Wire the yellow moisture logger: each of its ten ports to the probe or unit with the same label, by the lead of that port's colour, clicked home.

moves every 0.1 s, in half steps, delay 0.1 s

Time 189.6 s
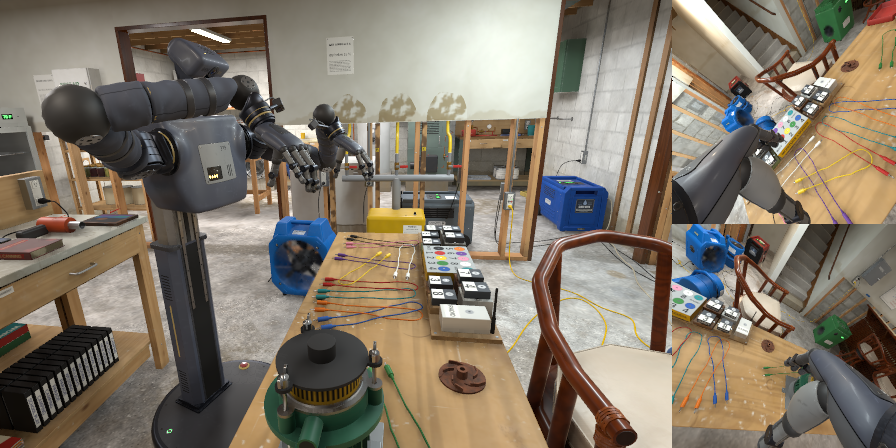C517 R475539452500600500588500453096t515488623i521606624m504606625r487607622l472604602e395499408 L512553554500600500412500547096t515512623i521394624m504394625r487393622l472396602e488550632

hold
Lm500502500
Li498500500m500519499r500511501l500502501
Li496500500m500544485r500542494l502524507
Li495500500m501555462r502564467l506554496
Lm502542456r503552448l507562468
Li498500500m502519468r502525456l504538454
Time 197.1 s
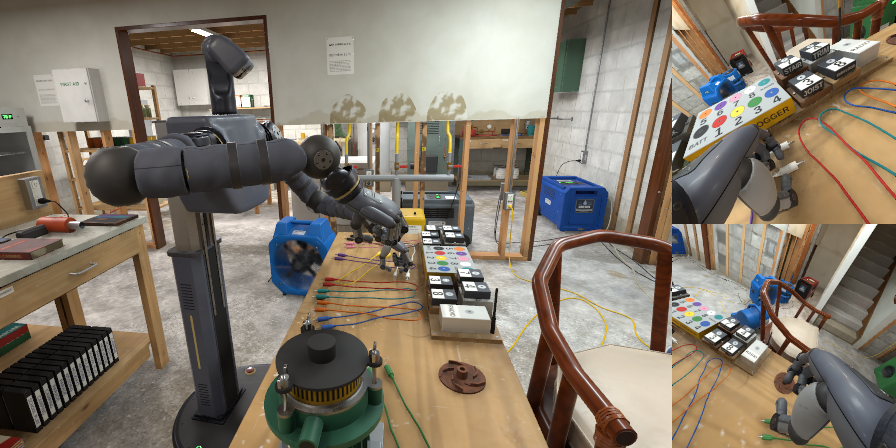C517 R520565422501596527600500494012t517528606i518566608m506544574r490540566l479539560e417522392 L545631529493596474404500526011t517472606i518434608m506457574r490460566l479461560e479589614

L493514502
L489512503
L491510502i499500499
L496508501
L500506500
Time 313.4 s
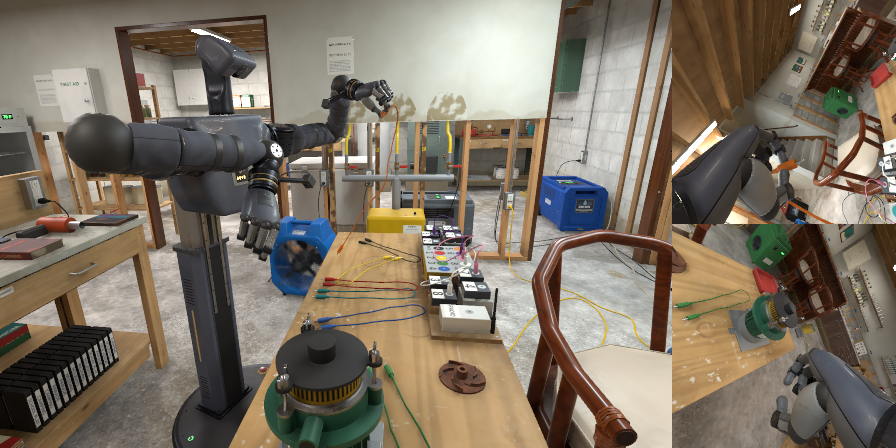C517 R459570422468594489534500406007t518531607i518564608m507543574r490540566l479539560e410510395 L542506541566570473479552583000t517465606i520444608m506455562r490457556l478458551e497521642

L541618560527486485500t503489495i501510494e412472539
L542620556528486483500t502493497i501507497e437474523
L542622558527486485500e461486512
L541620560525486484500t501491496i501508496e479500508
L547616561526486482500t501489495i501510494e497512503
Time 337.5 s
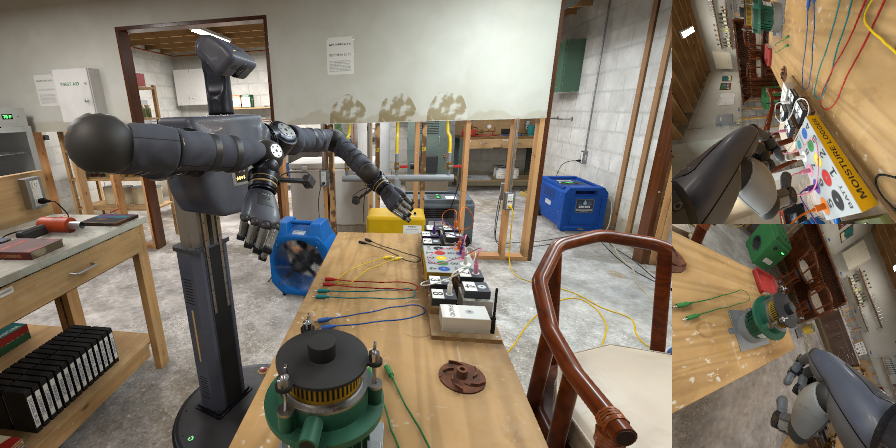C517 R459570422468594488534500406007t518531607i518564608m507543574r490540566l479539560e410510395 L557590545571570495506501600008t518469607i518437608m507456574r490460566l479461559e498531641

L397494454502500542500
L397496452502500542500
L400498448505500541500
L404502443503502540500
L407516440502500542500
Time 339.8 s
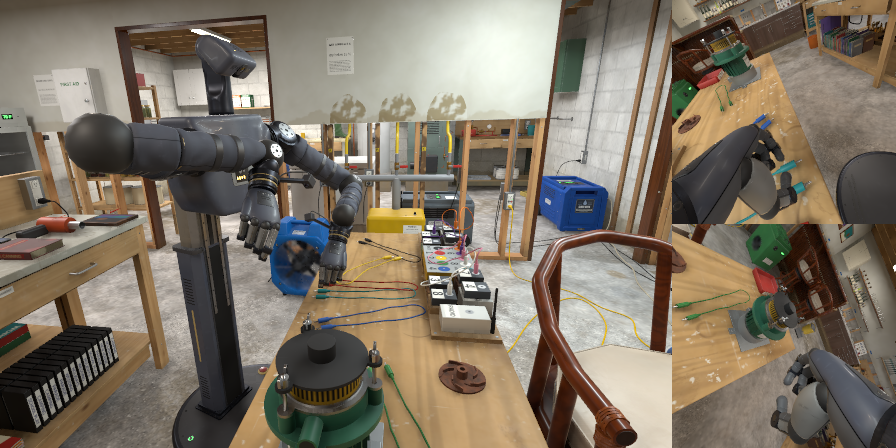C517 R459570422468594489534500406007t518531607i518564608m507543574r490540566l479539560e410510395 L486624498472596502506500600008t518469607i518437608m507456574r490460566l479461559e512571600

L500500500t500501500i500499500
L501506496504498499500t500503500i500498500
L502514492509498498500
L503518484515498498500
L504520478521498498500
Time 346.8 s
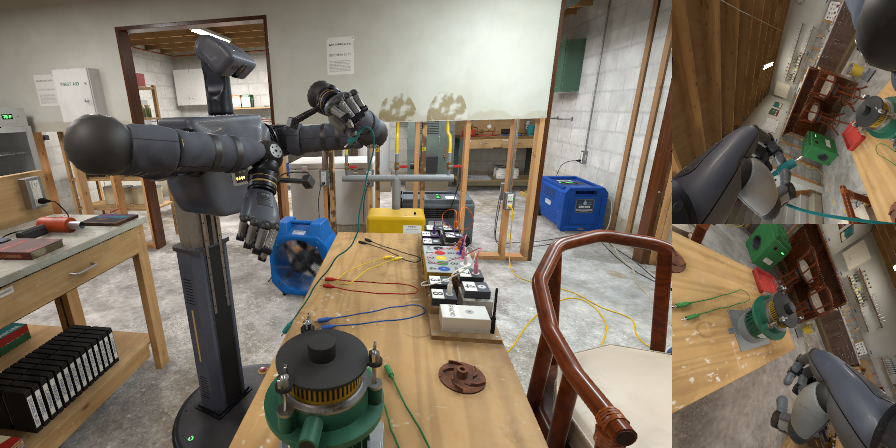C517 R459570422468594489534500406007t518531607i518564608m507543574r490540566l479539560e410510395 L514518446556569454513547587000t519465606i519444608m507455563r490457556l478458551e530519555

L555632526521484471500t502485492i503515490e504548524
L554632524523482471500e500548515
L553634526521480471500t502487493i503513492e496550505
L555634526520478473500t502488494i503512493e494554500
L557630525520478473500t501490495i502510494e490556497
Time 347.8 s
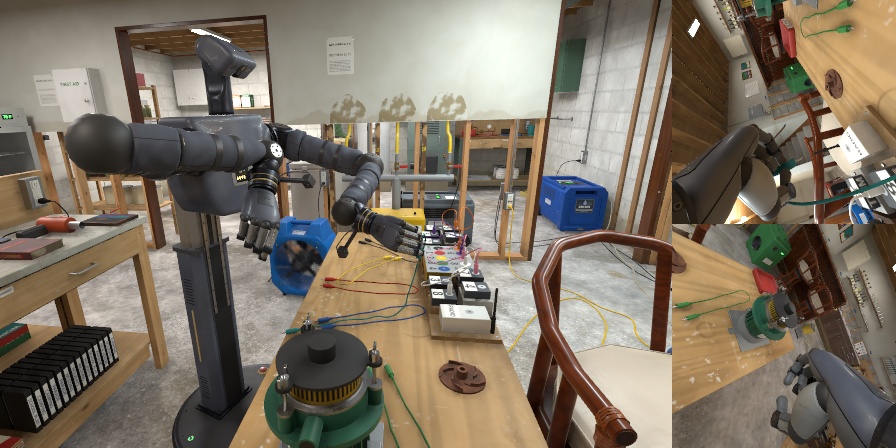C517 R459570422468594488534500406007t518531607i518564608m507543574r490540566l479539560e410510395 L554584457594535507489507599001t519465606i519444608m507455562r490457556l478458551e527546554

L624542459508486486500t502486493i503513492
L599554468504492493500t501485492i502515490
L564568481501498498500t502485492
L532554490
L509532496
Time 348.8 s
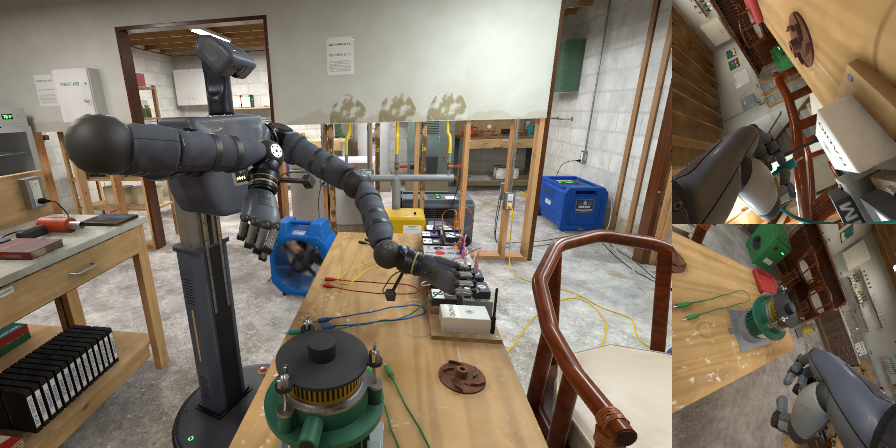C517 R459570422468594489534500406007t518531607i518564608m507543574r490540566l479539560e410510395 L581603449595525518481503598001t518465606i519444608m507455562r490457556l478458551e515556535

L500506500t501493497
L500516500502502501500
L498530499
L498538501504502501500
L498534501
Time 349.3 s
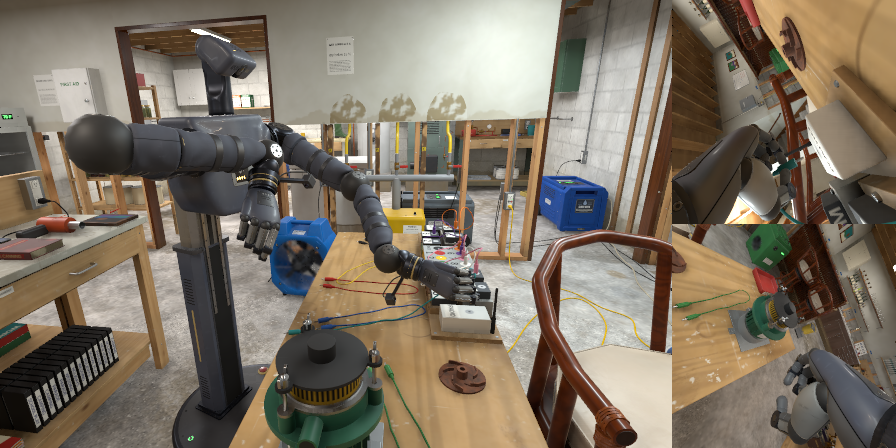C517 R459570422468594489534500406007t518531607i518564608m507543574r490540566l479539560e410510395 L581607449595525517482502598001t518465606i519444608m507455562r490457556l478458551e514558534

L498520499
L498514499
L500510500
L500510500
L500510500
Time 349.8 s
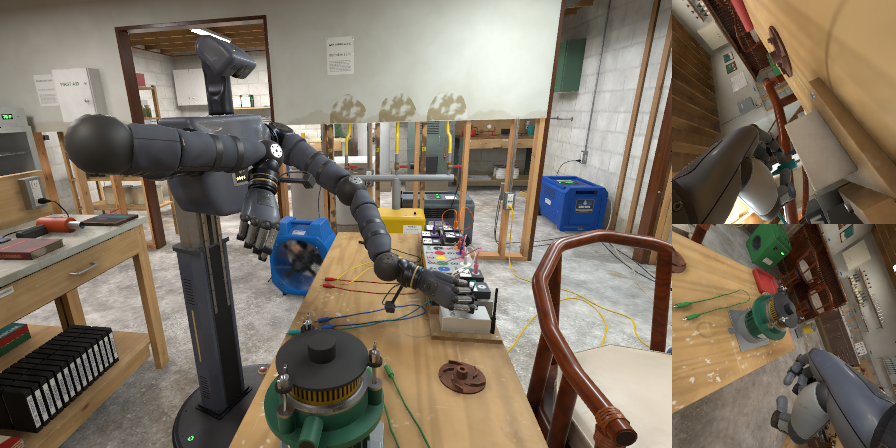C517 R459570422468594488534500406007t518531607i518564608m507543574r490540566l479539560e410510395 L581612449595525517482501598001t518465606i519444608m507455562r490457556l478458551e511561532

Li501508495
Lt502491496i501510494
Lt502489495i501511493
Lt503488494i502512492
L499506502t504484491i503516489
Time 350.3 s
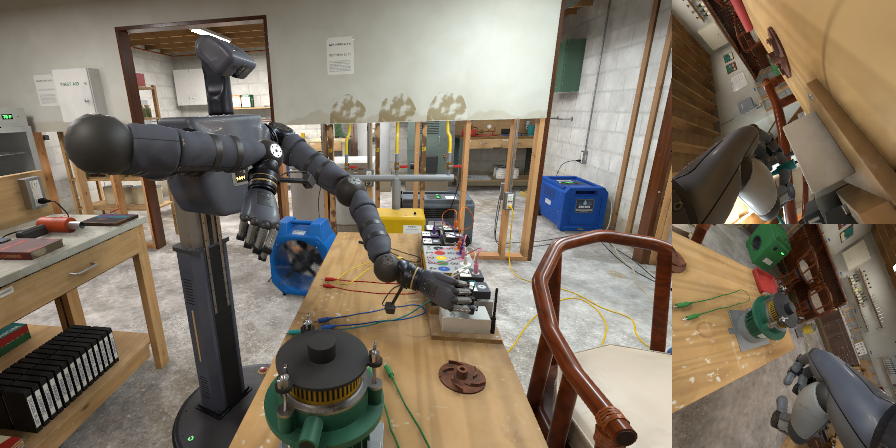C517 R459570422468594488534500406007t518531607i518564608m507543574r490540566l479539560e410510395 L581613448595525517482501598000t518465606i522444608m507455562r490457556l478458551e510561532

L499510504t504476484i502523481m500500501e494514505
L500512506t505474482i504524479e494518507
L500518506e491516504
L498526506t505474482e488516499
L497528503i506525479m500500499e487516496
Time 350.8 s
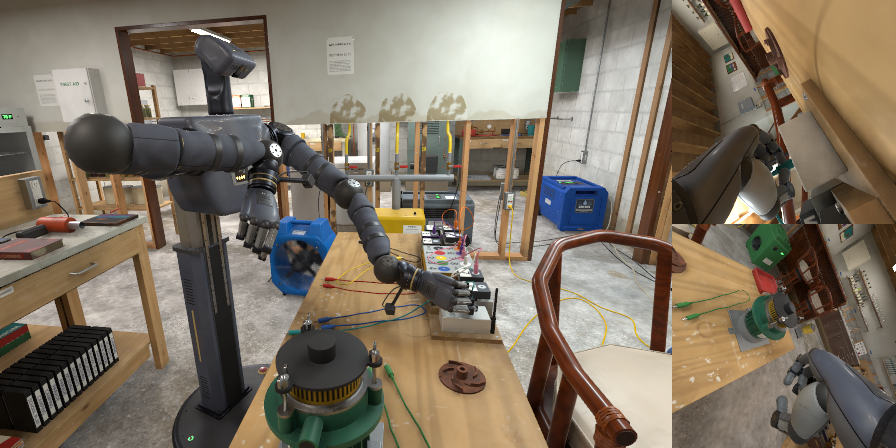C517 R459570422468594488534500406007t518531607i518564608m507543574r490540566l479539560e410510395 L581614449595525517482501598000t518464606i519444608m507455563r490457556l478458551e509564533

L497534503
L498534506
L501530504
Lt505475481i506525479
L500526506
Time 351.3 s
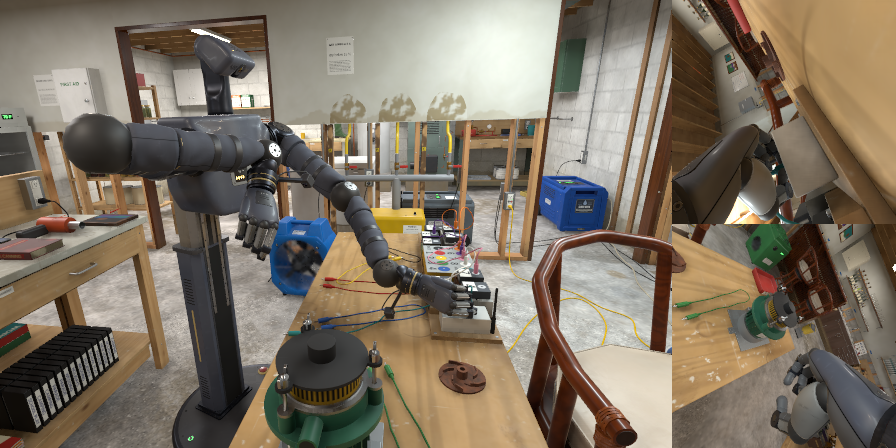C517 R459570422468594488534500406007t518531607i518564608m507543574r490540566l479539560e410510395 L580616449596524517482502598000t516463606i518443608m507455562r490457556l478458551e507565531

L501514504
L502502501
L502500501
hold
hold
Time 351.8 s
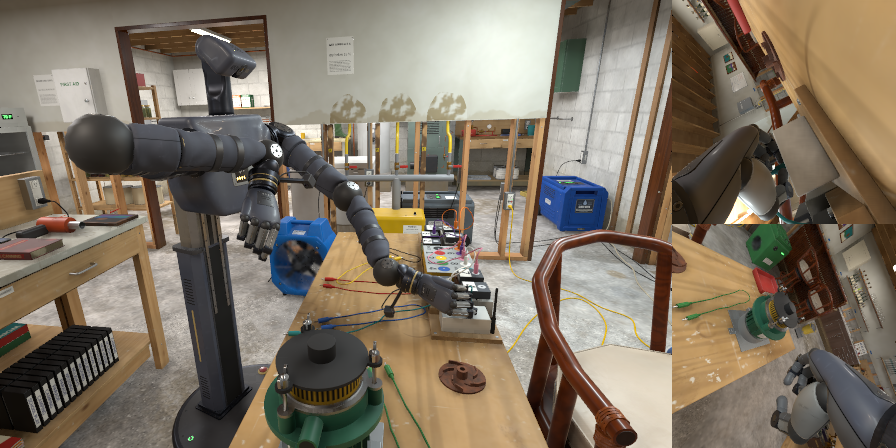C517 R459570422468594488534500406007t518531607i518564608m507543574r490540566l479539560e410510395 L580616449595525517482501598000t516463606i519443608m507455562r490457556l478458551e508565532

L502500501t504480487i505521486
L500498500t501493496i501508496
L498494501t500501500i500499500
L492486500t500502500i500498500
L482464499t500503500i500497500
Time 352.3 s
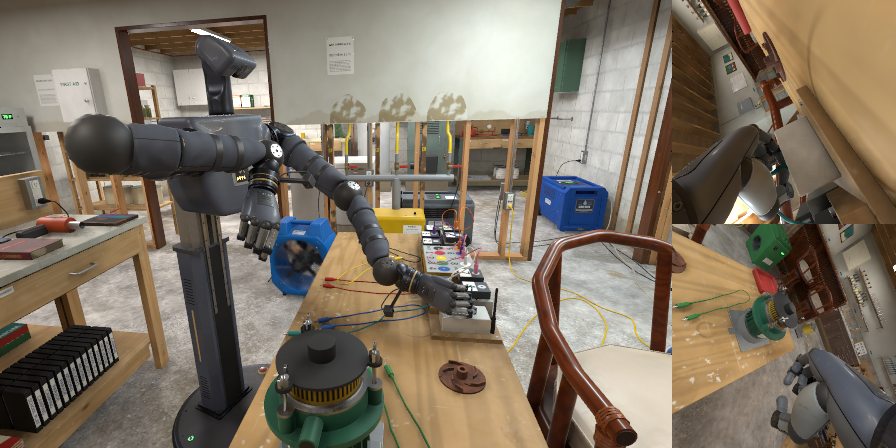C517 R459570422468594489534500406007t518531607i518564608m507543574r490540566l479539560e410510395 L580616449595526517482501598001t516464606i518442609m507455562r490457556l478458551e508565533

L468442497499500504500t500504500i500496499
L449426498499502512500t500504500i499495499m500501505r500500503l501502502e541470537
L429418500496502520500t501503500m500502507r500501504l501502506e543464539
L412424504495502532500m500502508r500502507l500501504e535468537
L398436506494504544500m499500506l500501503e527474531
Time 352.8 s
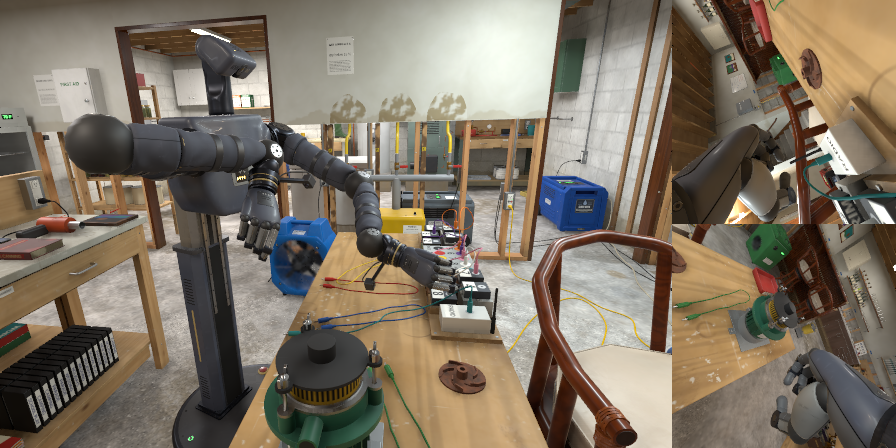C517 R459570422468594489534500406007t518531607i518564608m507543574r490540566l479539560e410510395 L563596448590540514484501599008t517469606i518437608m507457569r490458560l479460555e519557544

L390456508494504550500m499499505r500500503l500500502e516486523
L387476509493504552500r500500502e508498515
L387490509495504553500i500501500m500500502r500500502l500500502
L390496508495504553500
L390500508495504553500r500500502l500500502
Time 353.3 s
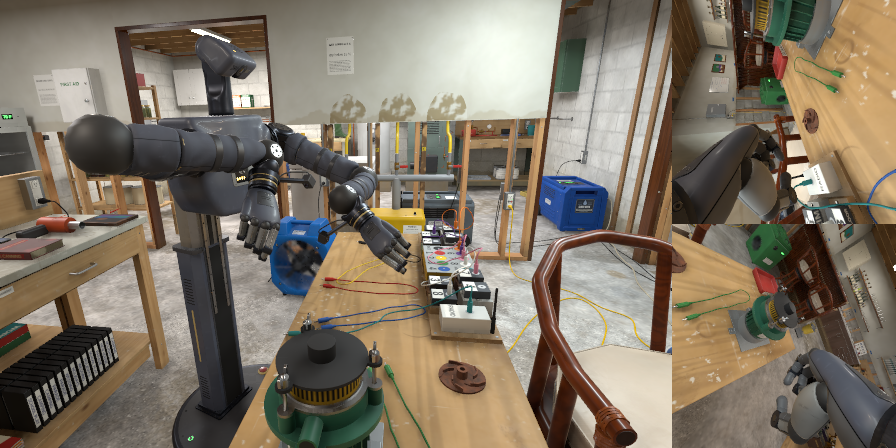C517 R459570422468594489534500406007t518531607i518564608m507543574r490540566l479539560e410510395 L531590450562578506489501599008t517469606i518436608m506457574r490459565l478461558e521557548

L388506507495504553500r500501501
L388522505497504553500l501500501e483532501
L390542506497504553500e477542506
L390562506497504553500e469556514
L392578506497506553500
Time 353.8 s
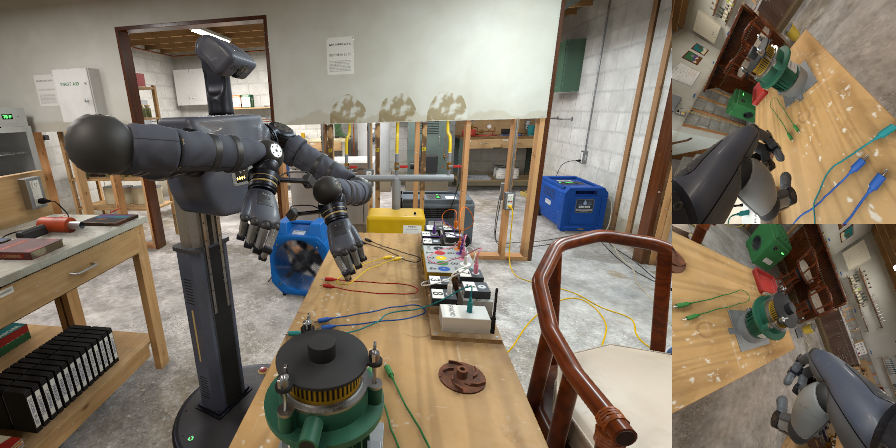C517 R459570422468594489534500406007t518531607i518564608m507543574r490540566l479539560e410510395 L499600452516599501493500600008t517469606i518437608m506457574r490460566l479461559e515568550

L394584505498506551500
L399584504498504549500
L415576505499502541500
L437562503498502529500
L464540502497502516500
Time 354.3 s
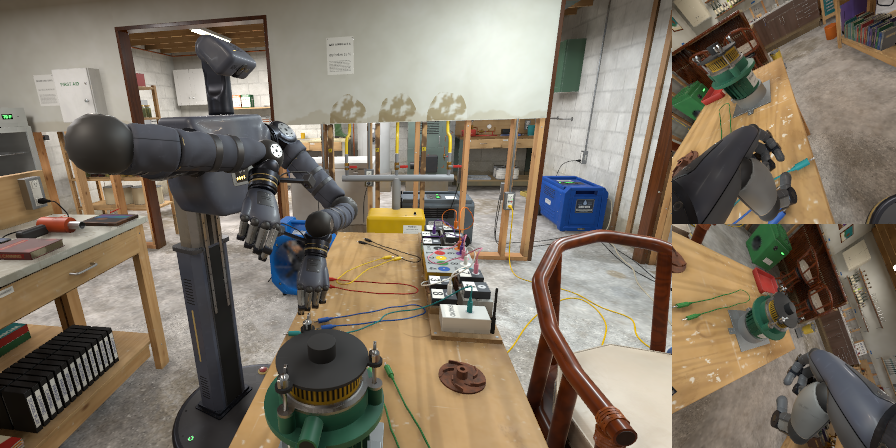C517 R459570422468594489534500406007t518531607i518564608m507543574r490540566l479539560e410510395 L474620453478598500496500600008t517469606i518437608m506457574r490460566l479461559e505582554

L485520500500502508500
L498508501
L500502500500500500500
hold
hold
hold
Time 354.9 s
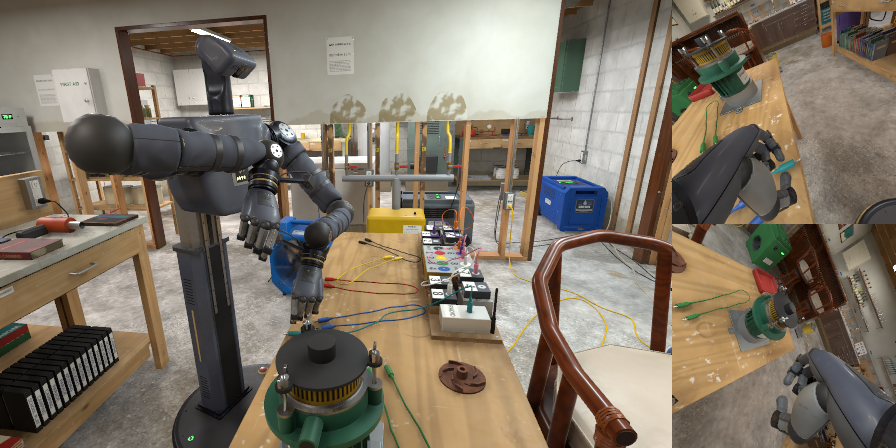C517 R459570422468594489534500406007t518531607i518564608m507543574r490540566l479539560e410510395 L470624453472596499497500600008t517469606i518437608m506457574r490460566l479461559e502585555

L503506497t500502501i500498500
L504512493
L504518485t500502500
L506520479
L507522483
L505524491
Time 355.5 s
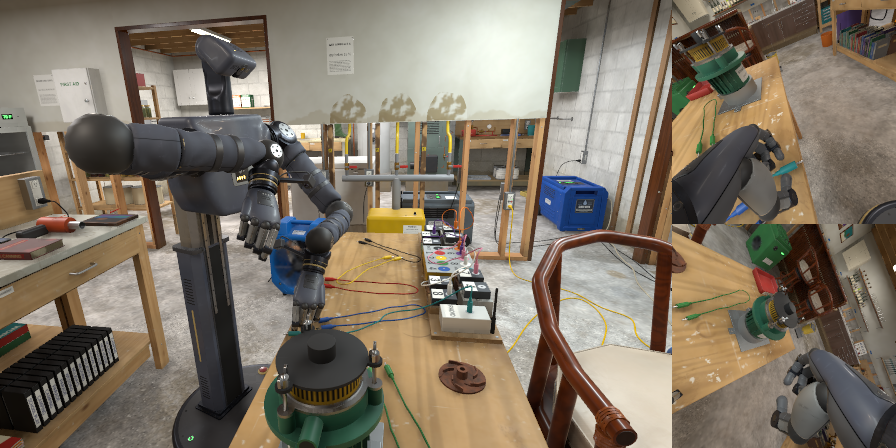C517 R459570422468594488534500406007t518531607i518564608m507543574r490540566l479539560e410510395 L471627450472596500497500600011t517471606i518435608m506457574r490460566l479461559e501585553

L503524497
L500522500
L498518499
L500512500
L500506500
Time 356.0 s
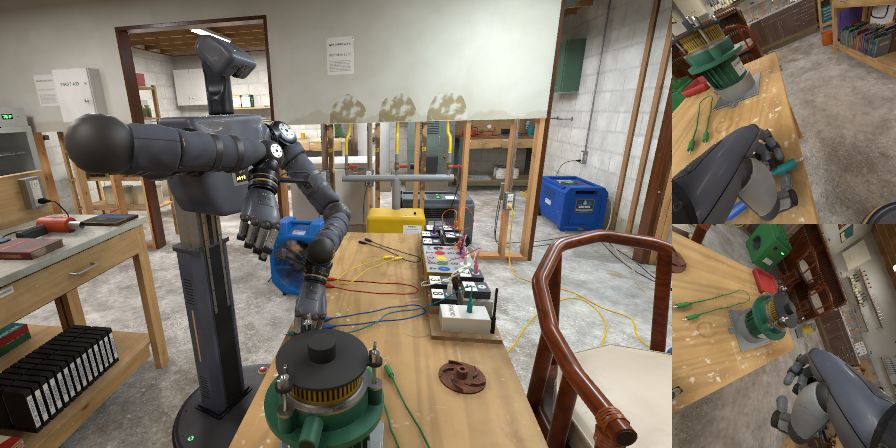C517 R459570422468594488534500406007t518531607i518564608m507543574r490540566l479539560e410510395 L472634448472596500497500600011t517472606i518435608m506457574r490460566l479461559e499587552

hold
hold
Lt500495500i500505500
hold
hold
Li501505500
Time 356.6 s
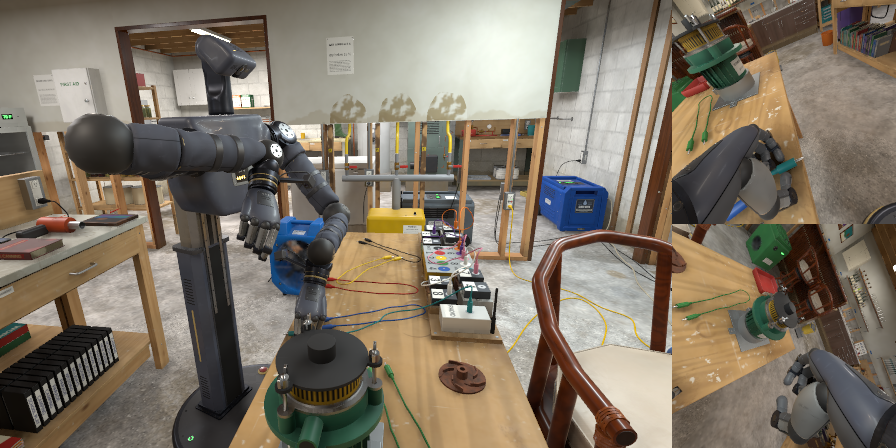C517 R459570422468594488534500406007t518531607i518564608m507543574r490540566l479539560e410510395 L472634448473596499497500600005t518468606i518439608m506457574r490460566l479461559e498587552

hold
Lt500498500i501505500
Lt500501500i499500500
Lt500496498i500504498m500500499r500500499l500500499
Lt501490495i502509494m500500497r500500497l500500497
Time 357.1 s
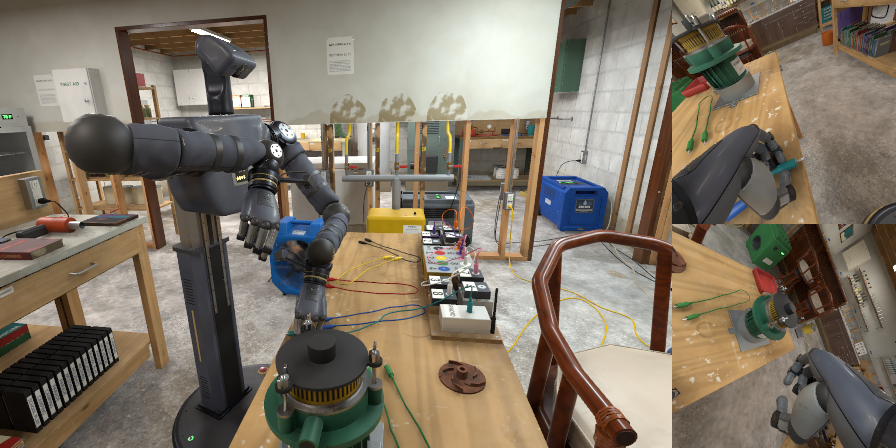C517 R459570422468594488534500406007t518531607i518564608m507543574r490540566l479539560e410510395 L472634448473596499497500600002t518467606i519442608m506457574r490460566l479461559e498587552

Lt502486493i503513492
Lm500500497r500500497
Lt501487494i502513494m500500497r500500497l501499498
Lt501489495i502511495m500500497l501499498
Lt501488494i502512494m500500497r500500497l501499498
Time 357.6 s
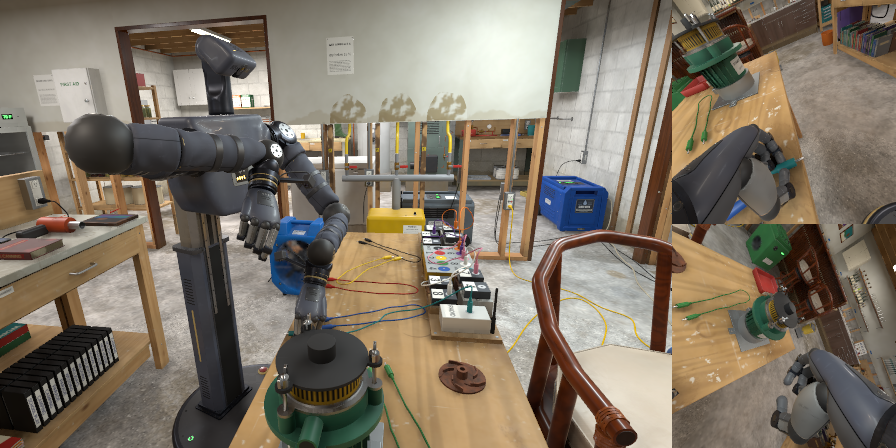C517 R459570422468594488534500406007t518531607i518564608m507543574r490540566l479539560e410510395 L472634448473596499497500600000t518465605i519444606m506457570r490460562l479460556e498587552

Lt501487493i502513493m500500497r500500497l500500498
L500498500t502487493m500500497l500500498
L500492500m500500497r500499497l500500498
L504476507501500498500t502488494i501511494m500500497l500499498
L511454518500500494500t501493496i500507496m500499498
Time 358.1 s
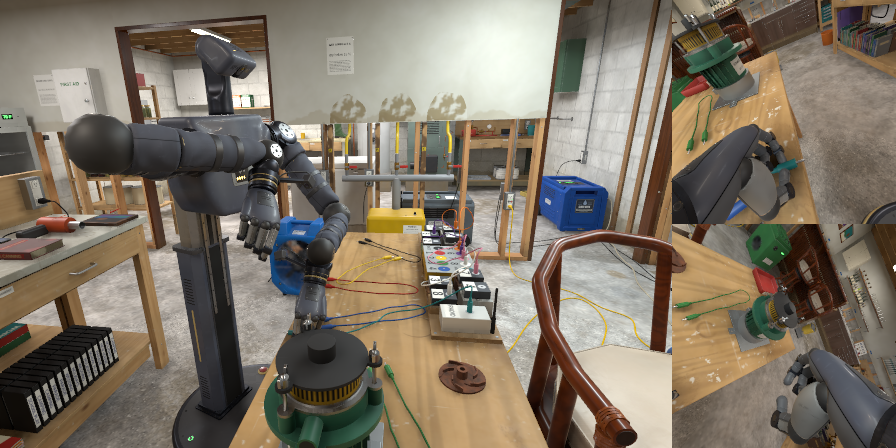C517 R459570422468594489534500406007t518531607i518564608m507543574r490540566l479539560e410510395 L472633448473596500497500600000t518465606i520444607m506457565r491460558l479460552e499586552

L522434538499502487500t501494497i500506497r499499499l500499499
L536418562500502477500i501506497m500499499l500499499e552468544
L552412580500502471500t501492496i501508496r499498499
L561412591501504467500t502490495i502509495
L569410593502504465500t502489494i502510494
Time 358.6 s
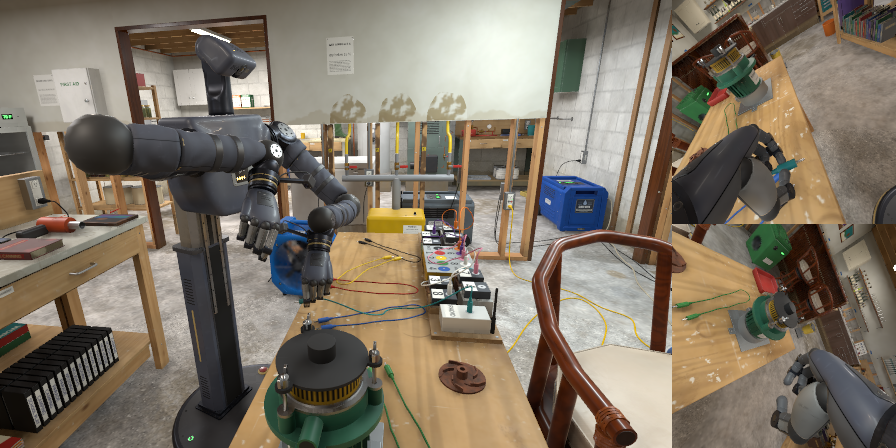C517 R459570422468594489534500406007t518531607i518564608m507543574r490540566l479539560e410510395 L481615461489599499498501600001t518465606i519444608m506455563r490458556l478458551e509580562

L574410588500504465500t502487493i503512493
L579418585500504465500t502486492i503513492
L585428581500504463500
L589446576500504463500t502485492i503514492
L593470568500504465500
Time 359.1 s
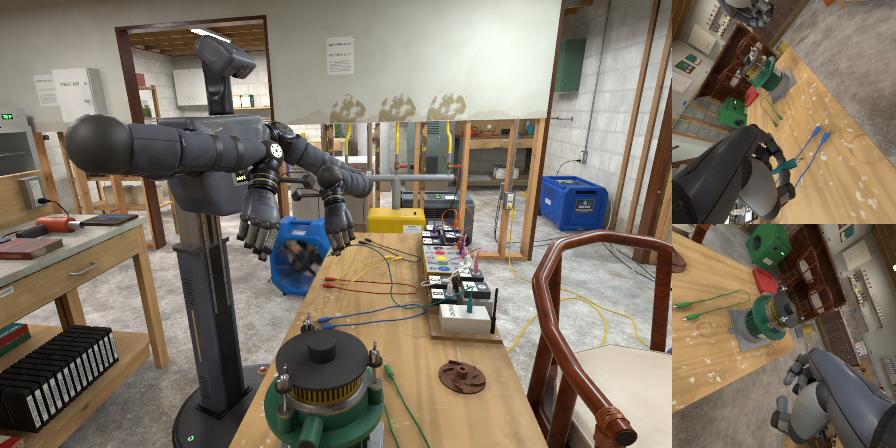C517 R459570422468594489534500406007t518531607i518564608m507543574r490540566l479539560e410510395 L503592485523597498502501600000t518465605i519444607m506455563r490457556l478458551e521565583

L594488563500504465500t502487493i503512493
L598496556498504464500t501491496i502508496e490462587
L603502548498504464500t501493497i501506497
L607504541498504464500
L608506535497504466500
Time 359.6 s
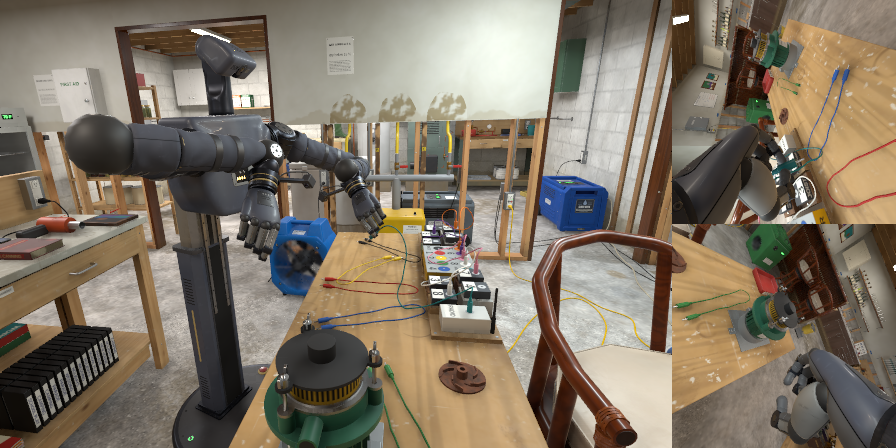C517 R459570422468594489534500406007t518531607i518564608m507543574r490540566l479539560e410510395 L531587502555583495506501600000t518465606i519444608m506455563r490457556l478458551e520554607

L610504530495504465500t501492496i502508496
L612504522494504463500
L613504514496504463500t501490495i502509495
L614506508496504463500t501489495i501511494
L616508502494504465500t501487494i501512493
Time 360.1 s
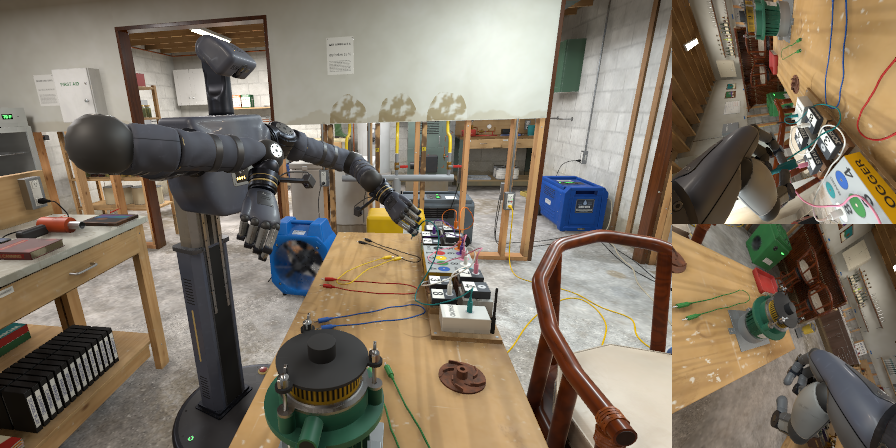C517 R459570422468594488534500406007t518531607i518564608m507543574r490540566l479539560e410510395 L563588509579560491511502599000t518465606i520444608m506455563r490457556l478458551e516551616

L614520495494504465500t502486493i502513492
L609536490494504465500t503484491i503514491
L593550489494504469500
L570558489494502477500
L542552493496500486500t502485492
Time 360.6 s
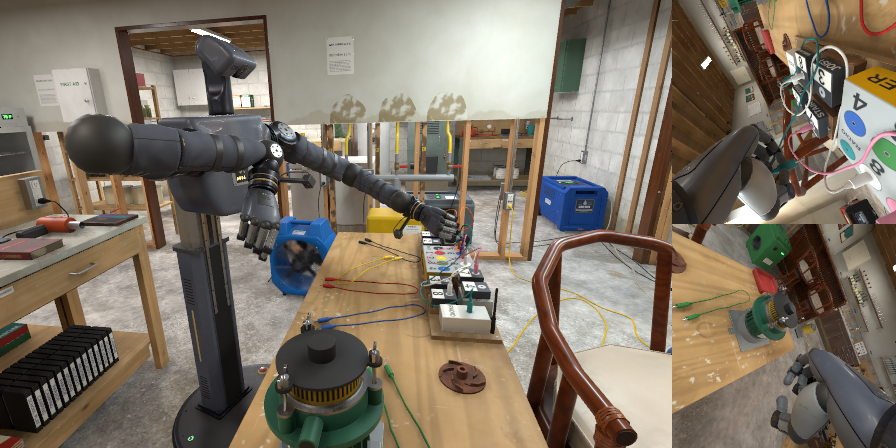C517 R459570422468594488534500406007t518531607i518564608m507543574r490540566l479539560e410510395 L594594508594531485515502599000t518465606i519444608m506455563r490457556l478458551e514563608

L516534496
L502516499t502487493i503513493
L500504500500500500500t502491496i502509496
L500500500t501493497i501507497
hold
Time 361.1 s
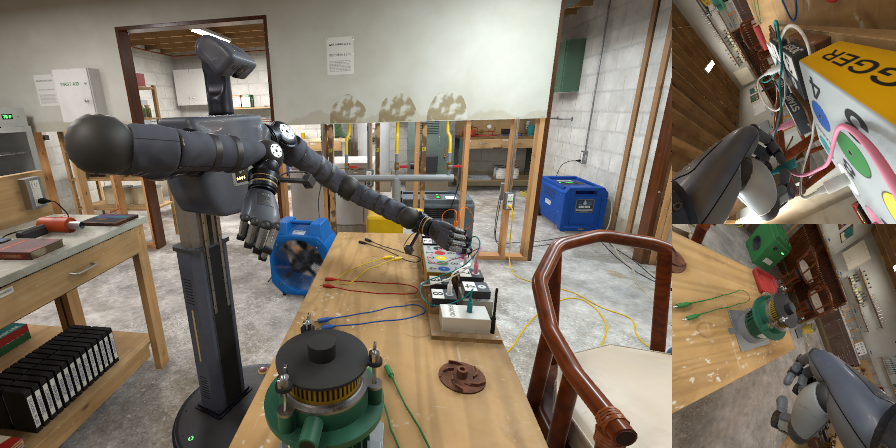C517 R459570422468594488534500406007t518531607i518564608m507543574r490540566l479539560e410510395 L600602508595525484516503599000t518465606i519444608m506455563r490457556l478458551e511573601

Li501507496
hold
hold
hold
L504500495
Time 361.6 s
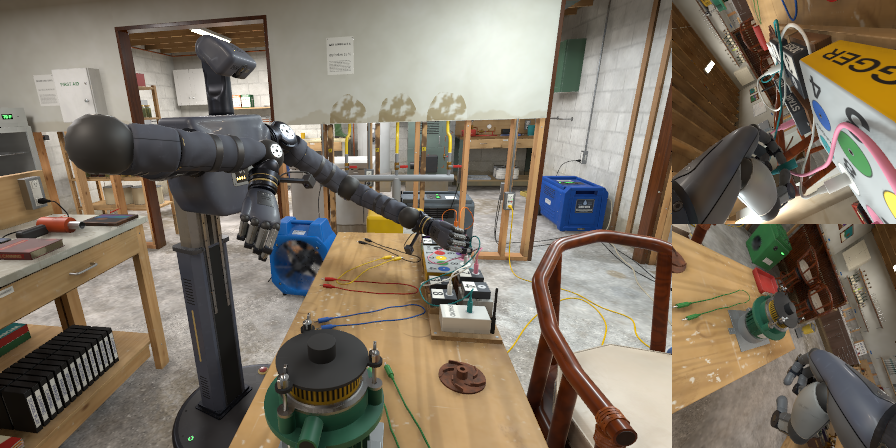C517 R459570422468594488534500406007t518531607i518564608m507543574r490540566l479539560e410510395 L600602508595525484516503599001t518465606i519444608m506455563r490457556l478458551e511573601

L507500492498500501500
L507502492
L506506493
L506516495
L504524501
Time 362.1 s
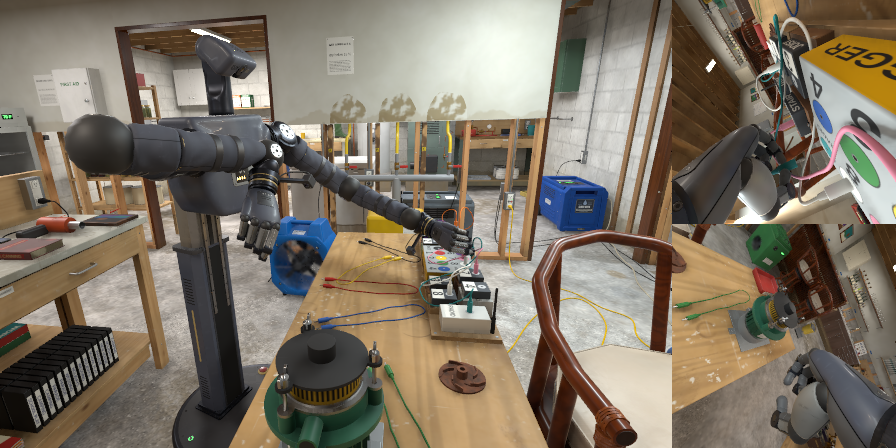C517 R459570422468594488534500406007t518531607i518564608m507543574r490540566l479539560e410510395 L601603506595526484516504599001t518465606i519444608m506455563r490457556l478458551e511574599

L499530502
L498532499
L498520501
L495508503
L494502505
